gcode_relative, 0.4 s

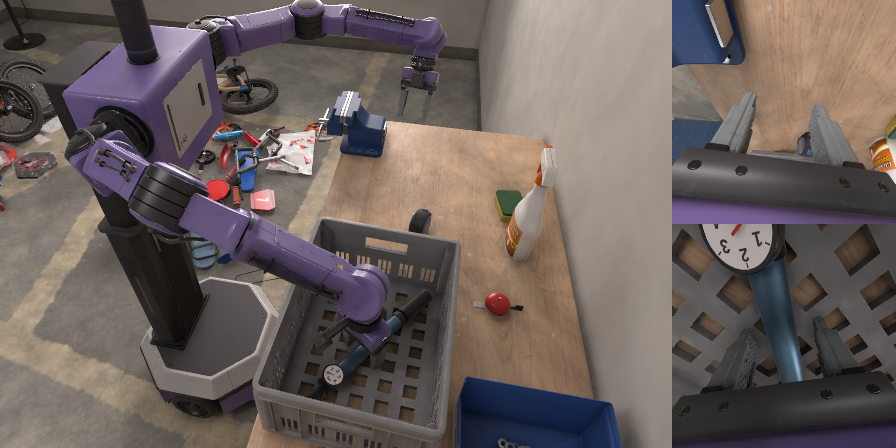R 602 -375 907, 5 7 -100, -82 58 0, 60. L 626 327 1019, -7 -41 -91, 98 -18 0, 58. Camera 636 -858 1742, -13 69 -71, 98 20 1

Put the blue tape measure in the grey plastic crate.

T1 G91 G1 X0.4 Y1.0 Z80.3
